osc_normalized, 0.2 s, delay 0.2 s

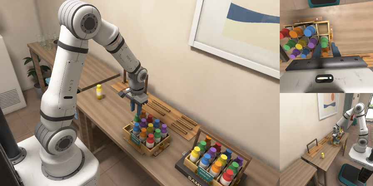R 460 11 125, 1 0 -100, -1 100 0, 34. Base. Camera -86 -542 793, 58 57 -58, 73 -69 6

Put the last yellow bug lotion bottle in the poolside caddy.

[0.008, 0.282, -0.011, 0.000, 0.000, 0.000, 0.16, 0.000, 0.000, 0.000]
